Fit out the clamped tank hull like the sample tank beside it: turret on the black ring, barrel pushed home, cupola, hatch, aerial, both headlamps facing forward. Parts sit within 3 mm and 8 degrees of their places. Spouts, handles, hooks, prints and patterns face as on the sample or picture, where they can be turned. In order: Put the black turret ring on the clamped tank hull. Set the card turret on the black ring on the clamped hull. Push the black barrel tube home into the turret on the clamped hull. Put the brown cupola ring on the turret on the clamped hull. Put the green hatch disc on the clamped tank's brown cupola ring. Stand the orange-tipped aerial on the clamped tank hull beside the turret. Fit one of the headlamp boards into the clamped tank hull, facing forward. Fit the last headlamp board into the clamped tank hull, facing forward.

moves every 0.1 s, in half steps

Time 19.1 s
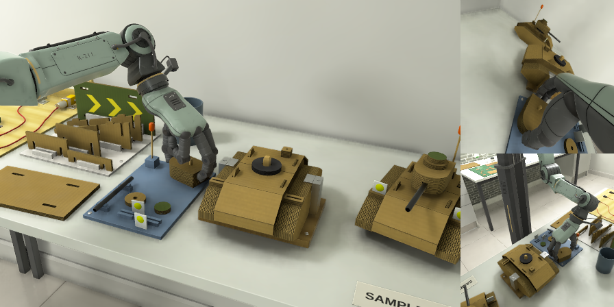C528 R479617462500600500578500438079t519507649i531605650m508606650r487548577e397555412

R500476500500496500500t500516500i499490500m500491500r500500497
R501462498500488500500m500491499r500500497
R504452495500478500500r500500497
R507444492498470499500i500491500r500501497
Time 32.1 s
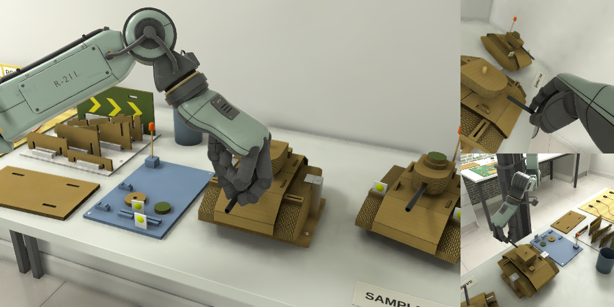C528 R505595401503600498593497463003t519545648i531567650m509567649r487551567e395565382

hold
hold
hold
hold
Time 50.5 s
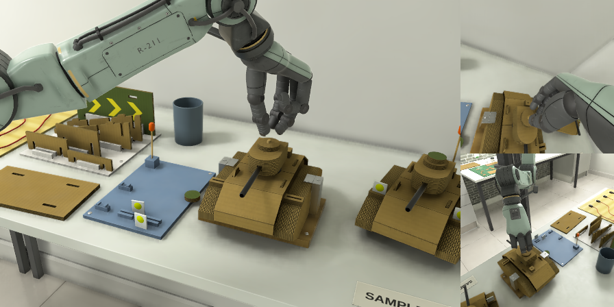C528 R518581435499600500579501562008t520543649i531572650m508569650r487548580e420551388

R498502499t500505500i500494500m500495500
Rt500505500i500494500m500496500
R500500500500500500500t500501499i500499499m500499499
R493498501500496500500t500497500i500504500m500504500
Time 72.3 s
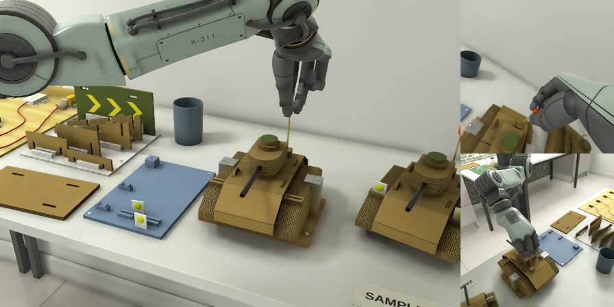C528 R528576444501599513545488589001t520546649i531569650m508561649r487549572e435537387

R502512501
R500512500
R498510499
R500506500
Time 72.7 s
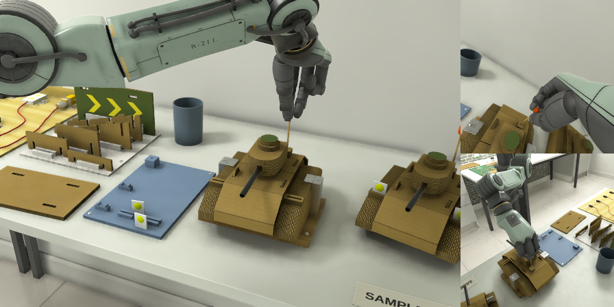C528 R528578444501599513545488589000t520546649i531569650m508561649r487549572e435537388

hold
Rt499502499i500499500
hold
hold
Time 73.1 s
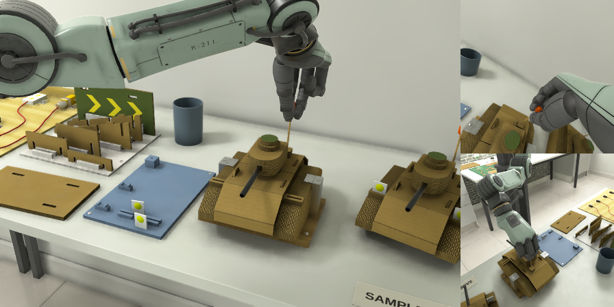C528 R528579444502599513545488589000t520548648i531567649m508562649r487549572e435537388

hold
R498504499t500502500
R498508499r500501499
R500508500
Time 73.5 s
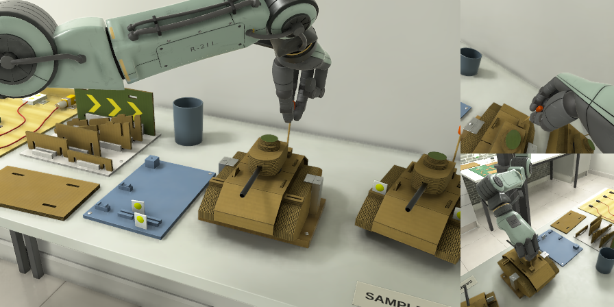C528 R528580444502599513545488589000t520549648i531567649m508562649r487550572e435537387

R500508500t500502499i500499500m500499500
R500508500t500502499r500500499
R500506500t500502499
R500502500
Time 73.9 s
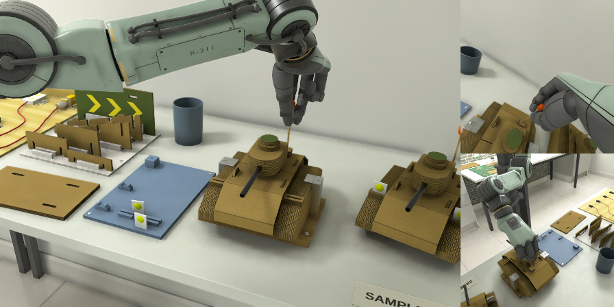C528 R528581444501599513545488589000t520549647i531566649m508562649r487550571e435537387

hold
hold
R496500500
R492500499
R496500498
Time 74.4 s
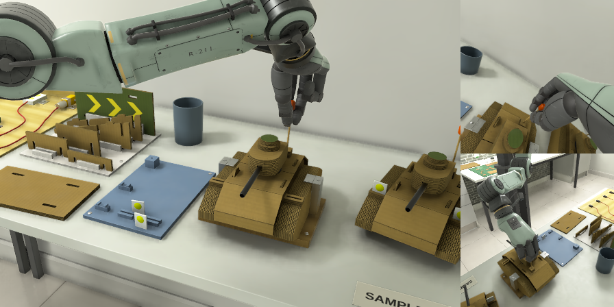C528 R527581444502599513545488589000t520550647i531566649m508562649r487550571e434538387

R501500498
R502500501
R501500503
hold
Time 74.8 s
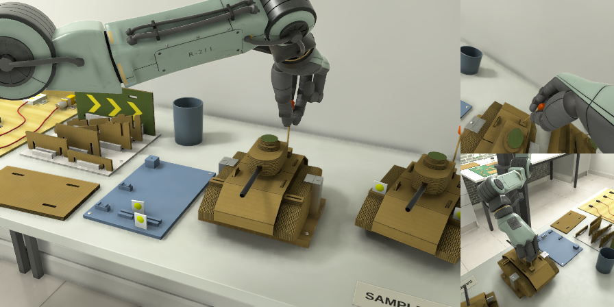C528 R528582444502599513545488589000t520550647i531566649m508562649r487550571e435538387

hold
hold
R499498497t500501500m500500499
Rt499496500i500503500m500505500r500499504
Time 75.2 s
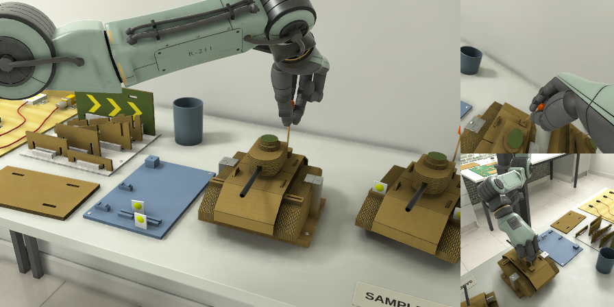C528 R528581444502599513545488589000t520549647i531566649m508562649r487550571e435538387

R500500500t499491501i500506501m500510501r500499507
Rt499490501i500507501m500511501r500499507
Rr500499506
hold
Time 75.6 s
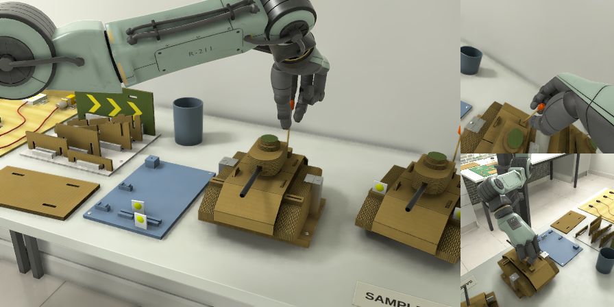C528 R528581444502599513545488589014t519540648i531573650m508573650r487549578e435538387

hold
hold
R500492500
R501478503
R501466503
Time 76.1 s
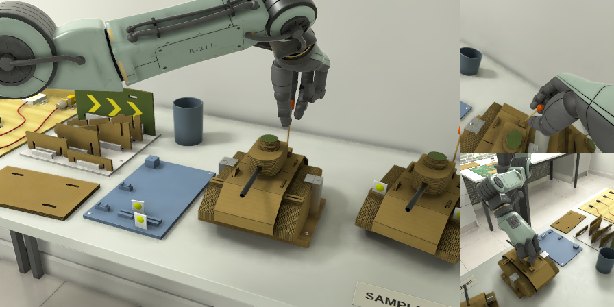C528 R528580444501599513545488589015t519539648i531574650m508574650r487548580e435537388

R499462502
R498466499
R499472497
R499484497
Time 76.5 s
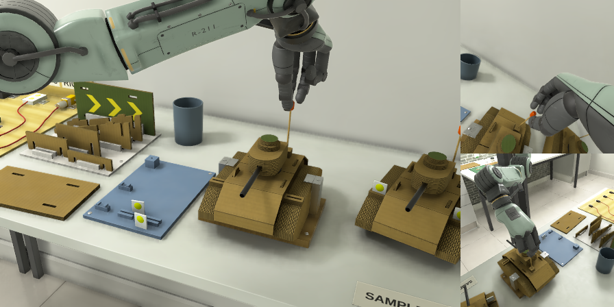C528 R528572444502599513545488589015t519539648i531574650m508574650r487548580e436536388

R498494499
R498498499
hold
R500500500
R501496503
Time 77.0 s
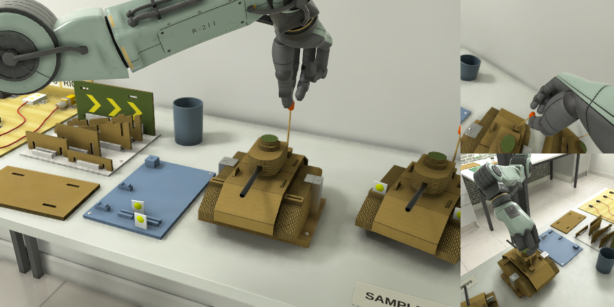C528 R527571444502599513545488589015t519539648i531574650m508574650r487548580e436536388

R503490508
R508490516
R514494529
R512500529
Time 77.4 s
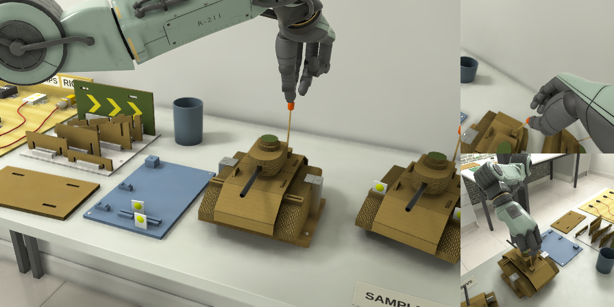C528 R529569448501599513545488589015t519539648i531574650m508574650r487548580e438533390

R505506513
R502508501
R499514497t500499500
R499516497
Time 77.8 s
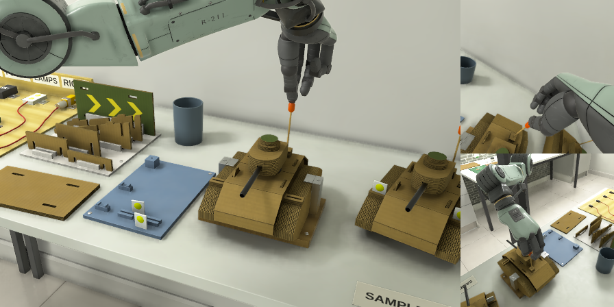C528 R530571450501599513545488589015t519539648i531574650m508574650r487548580e439532391

R500516500
R500512500
Rt500497501
hold
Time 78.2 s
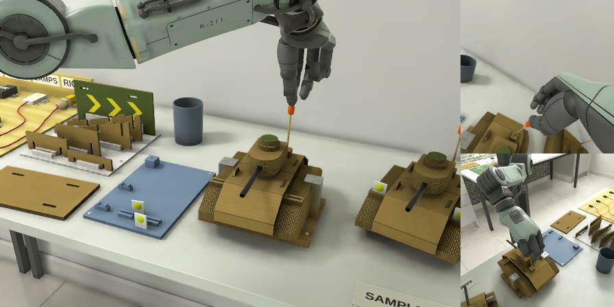C528 R530572450502599513545488588013t520541648i531574650m508574650r487548580e438532391

R500510500
Rt499495502
R500502500t499494502
R500486500
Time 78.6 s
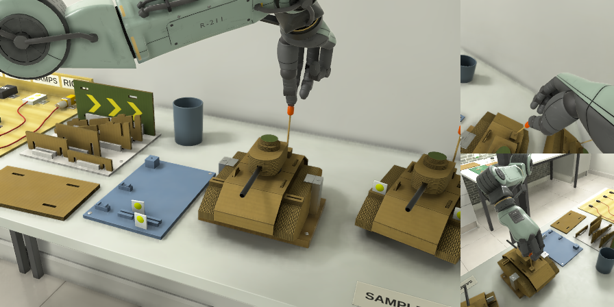C528 R530572449501599513545488589016t520538649i531574650m508574650r487548580e438532391

R486480497501500498500t499495501
R462482487500498496500t500500499
R436500478498494495500t500502499
R420518474496494494500t500503499
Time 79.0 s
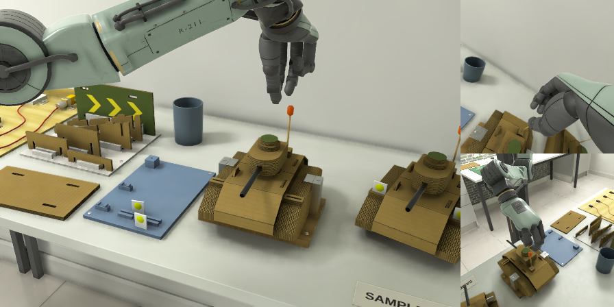C528 R523570447504599512543487589018t519537649i531574650m508574650r487548580e432540389

R412532473496494494500
R412538473496492494500t500501500
R414540472496492494500
R414540472496492494500
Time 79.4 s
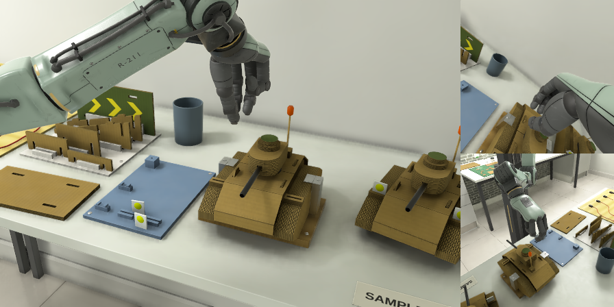C528 R504577440510599509538488592016t519538649i531574650m508574650r487548580e414555384

R414542472496492494500
R414544472495492496500
R416546472495492496500
R418548473494492493500
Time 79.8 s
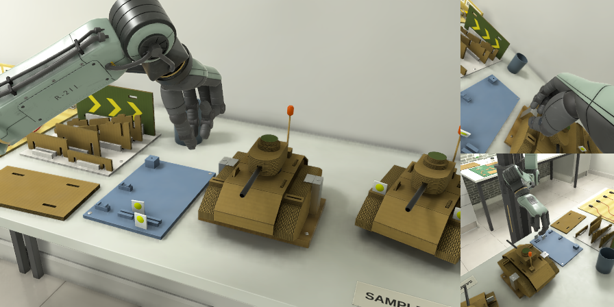C528 R483588433515599507531489594016t519538649i531574650m508574650r487548580e395565378

R421550472494492493500
R420552474496492494500
R426554476496492494500
R436556478496494494500
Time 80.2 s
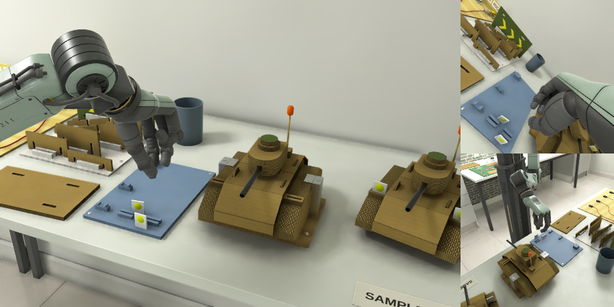C528 R466600427521598504525490596016t519538649i531574650m508574650r487548580e374570373

R453552483497496497500
R473544491499496497500
R490528498
R498512499
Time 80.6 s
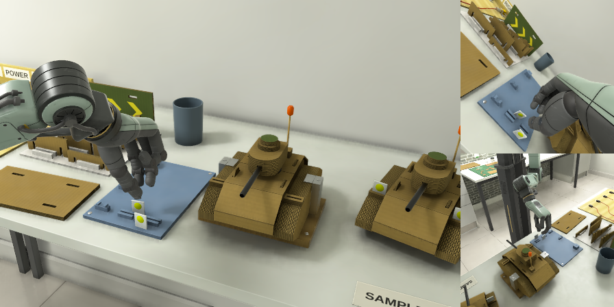C528 R461608425522597504523491597016t519538649i531574650m508574650r487548580e365571370

hold
hold
hold
R494508504
R489518511
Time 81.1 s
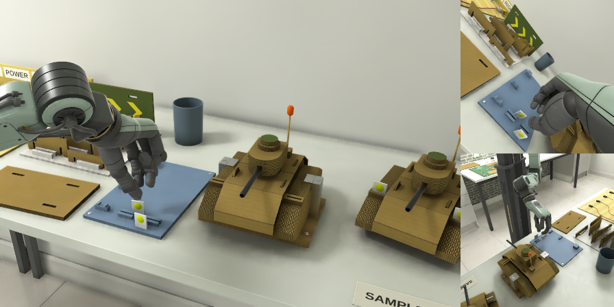C528 R460608426522597504523491597016t519538649i531574650m508574650r487548580e364571370

R487530512497500501500
R490538509
R494532504
R497522501
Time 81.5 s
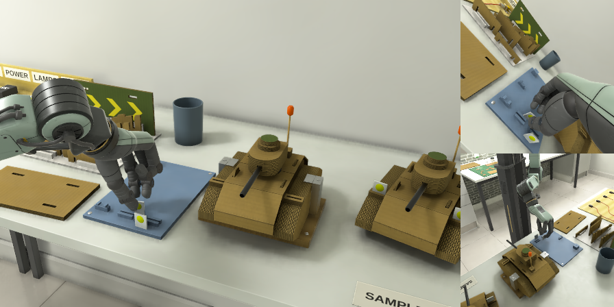C528 R458616428522598503523492597016t519538649i531574650m508574650r487548580e362571370

R500512500
hold
hold
hold
Rt500503500i500496500m500497500
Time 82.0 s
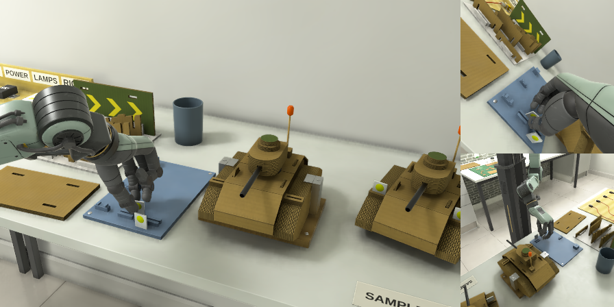C528 R458617428522598503523492597016t519538649i531574650m508574650r487548580e362571370

Rt500505500i500494500m500495500
Ri500494500
Rt500505500i500494500m500495500
Rt500504500i500494500m500495500
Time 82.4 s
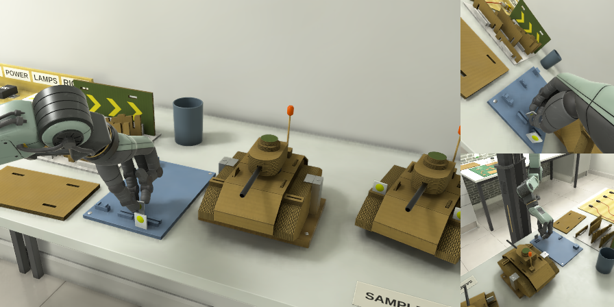C528 R458617428522598503523492597005t519543649i531567650m508568650r487548580e362571370

Rt500504500i500495500m500495500
Rt500505500m500495500
Rt500504498i499497498m500499499r500500499
Rt501509497i499495498m499498498r500500497
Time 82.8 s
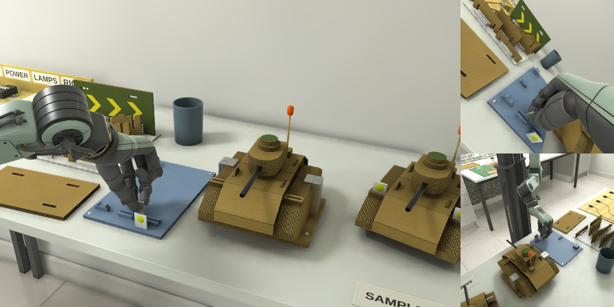C528 R458617428522598503523492597000t519545649i531563650m509565650r487548580e362571370

Rt501513495i498493497m499496497r500500496
R500492500i499494498m499495497r500500496
R500476500m500494498r500500496
R511456500500502500500t502512496r500500497
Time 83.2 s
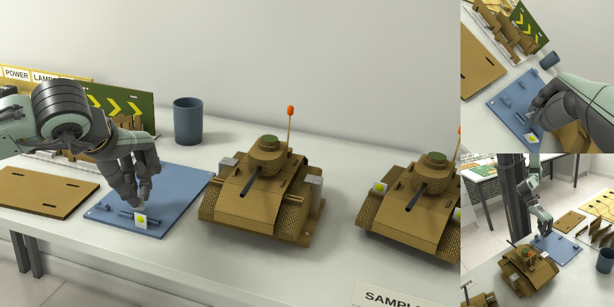C528 R458614428522598503523492597000t519547648i531563650m508565650r487548574e362571370

R530438499500506500500r500500497
R553434498500508500500i498494498m499494497r500501497
R572440497497508501500
R585450498497510501500r500501497
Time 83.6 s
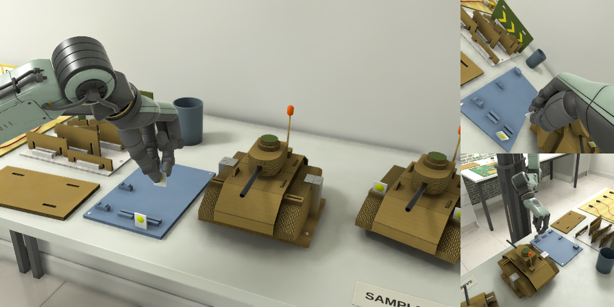C528 R471600427522598501529493595000t519546648i531563650m508564650r487549571e373570373

R590458498497510501500
R590464498498510499500i499493497r500501497
R588472497498508499500
R571486496500506500500
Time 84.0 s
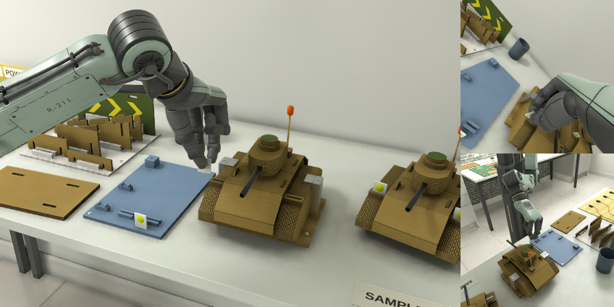C528 R491593426521598498535494593000t519546648i531563650m508564650r487550568e392566377

R546504499500506500500r499502499
R522512500
R506506500
hold
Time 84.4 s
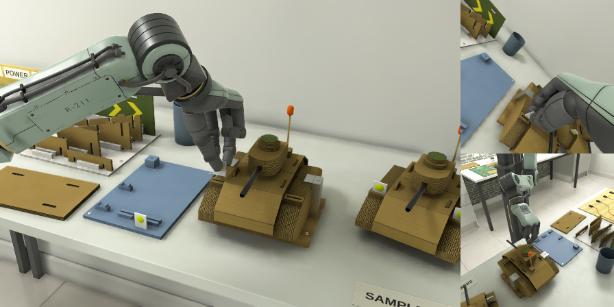C528 R496594426521598498537494593000t519546648i531563650m508564650r486552567e397564378

hold
hold
R497502501500502496500
R496504500499502491500
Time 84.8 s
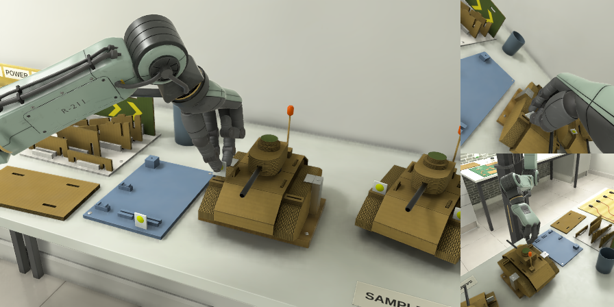C528 R495595426523597497538494592000t519546648i531563650m508564650r486552567e396565378

R496504500498504488500
R496504500498504488500
R497506503498504488500
R497506503498504488500
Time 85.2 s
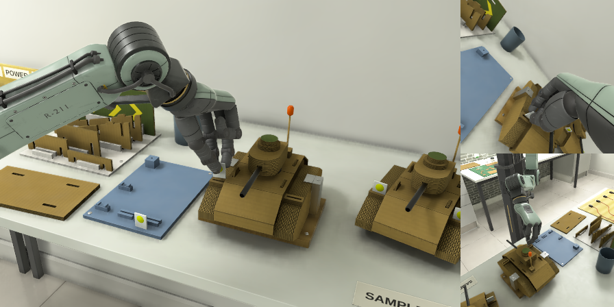C528 R495596427531595495540491591000t519546648i531563650m508564650r486552567e391566377

R497504501500504489500
R496504500500502489500
R496506500
R500506500
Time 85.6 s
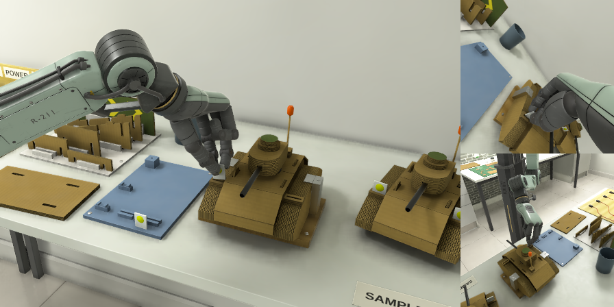C528 R495597427537593495541489591000t519546648i531563650m508564650r486552567e386568377

R500508500
R500506500500502500500
R497504501
R497502501501500503500
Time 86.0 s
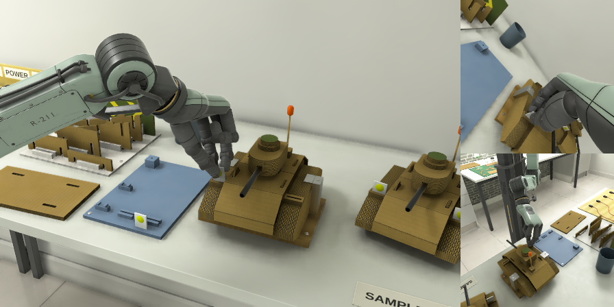C528 R494598427537593494541489590000t519546648i531563650m508564650r486552567e385568377

R503504499504500510500
R508506497508500518500
R508508497507500516500
R505508498503500508500
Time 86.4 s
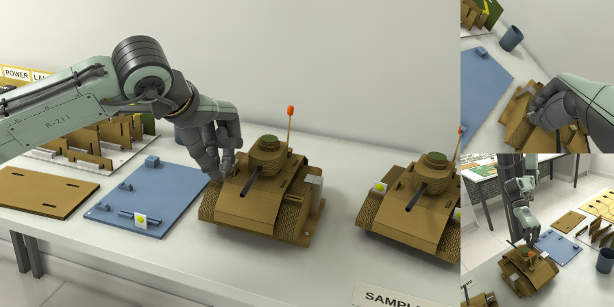C528 R495600426527596498542490590000t519546648i531563650m508564649r486552567e390567377

hold
hold
hold
hold
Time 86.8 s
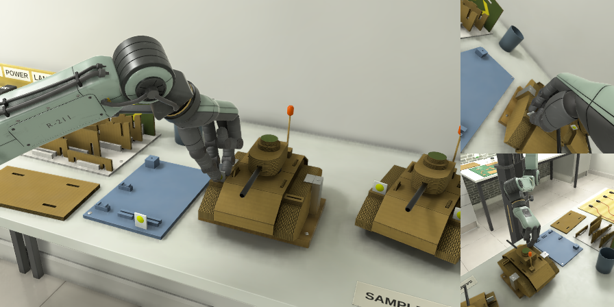C528 R495600426526596499542490590000t519546648i531563650m508564649r486552567e391566377

R500502500t501506498i499497499m500498499
Rt500501500i500499500m500500501
Rt500499500i500501500m500501500
Rm500501500
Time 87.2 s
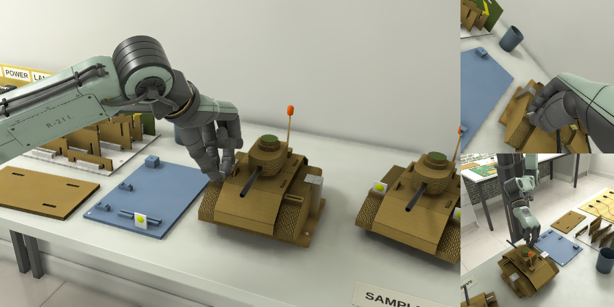C528 R495600426527596499542490590000t519545649i531563650m508565650r486552567e391566377

Rt500500499i500501500m500502500
Rt500499500i500502500m500502500
Rt500495500i500506500m500507501r500500501
Rt501491500i500511501m500511501r500498505
Rt501493500i500509500m500512501r500499506
